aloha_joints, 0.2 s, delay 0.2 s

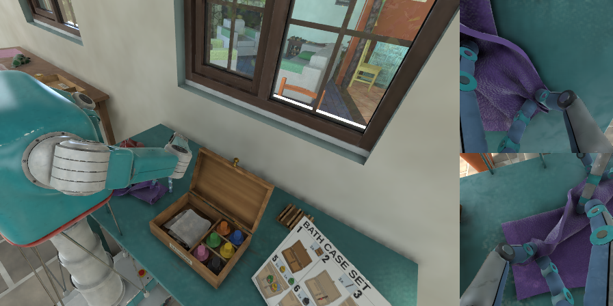R joints 59 8 -73 46 99 -101 15, 338 -59 55, -72 1 -69, 59 53 -61, 0, tips 0 -7 122, 75 0 122, 0 6 122, -85 0 117. L joints 55 23 -99 116 -134 81 -16, 207 72 17, 1 1 -100, -62 -78 -2, 2, tips 0 7 123, 83 0 118, 0 -8 122, -76 0 121. Torso joints 554. Base. Camera -80 -699 811, 67 42 -61, 59 -80 10
[0.953, 0.397, -1.723, 2.032, -2.334, 1.407, -0.285, 0.02, 0.000, 0.007, 0.123, 0.083, 0.000, 0.118, 0.000, -0.008, 0.122, -0.076, 0.000, 0.121, 1.030, 0.136, -1.272, 0.804, 1.726, -1.760, 0.268, 0.00, 0.000, -0.007, 0.122, 0.075, 0.000, 0.122, 0.000, 0.006, 0.122, -0.085, 0.000, 0.117, 0.554, 0.000, 0.000, 0.000]

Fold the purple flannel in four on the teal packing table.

[1.001, 0.442, -1.695, 2.076, -2.229, 1.384, -0.387, 0.00, 0.000, -0.015, 0.107, 0.078, 0.000, 0.120, 0.000, 0.020, 0.100, -0.075, 0.000, 0.122, 1.011, 0.235, -1.261, 1.055, 1.709, -1.721, 0.402, 0.00, 0.000, 0.014, 0.107, 0.075, 0.000, 0.122, 0.000, -0.023, 0.098, -0.085, 0.000, 0.118, 0.554, 0.000, 0.000, 0.000]
